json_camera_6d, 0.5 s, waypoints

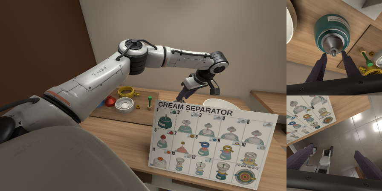R 361 180 168, 0 80 61, 73 42 -55, 128. L 223 12 604, -15 51 85, -92 24 -30, 46. Base. Head 43 38. Camera 539, 0 -79 -61
{"right": {"position": [0.361, 0.180, 0.168], "rotation": [0.687, -0.439, 0.579, 0.727, 0.418, -0.545], "gripper": 0.128}, "left": {"position": [0.223, 0.012, 0.604], "rotation": [0.354, 0.830, -0.431, -0.923, 0.236, -0.305], "gripper": 0.046}, "base": [0.000, 0.000, 0.000], "head": [0.758, 0.659]}

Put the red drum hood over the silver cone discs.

{"right": {"position": [0.361, 0.180, 0.167], "rotation": [0.687, -0.439, 0.579, 0.727, 0.418, -0.545], "gripper": 0.128}, "left": {"position": [0.177, -0.031, 0.584], "rotation": [0.520, 0.767, -0.376, -0.827, 0.342, -0.446], "gripper": 0.056}, "base": [0.000, 0.000, 0.000], "head": [0.756, 0.659]}
